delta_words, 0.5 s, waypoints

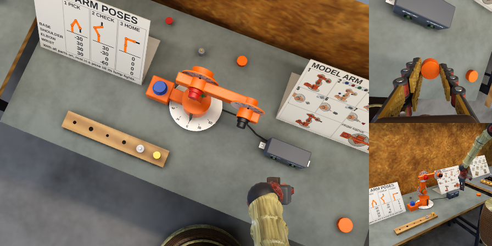R 313 1244 -4, 41 91 7, 91 -41 -4, 31. Base. Camera 1417, 0 99 17, 100 0 0

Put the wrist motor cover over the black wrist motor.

R left 72 up 59 away 51 tipaway 13 ccw 23 tipright 14 close 10 B500500500
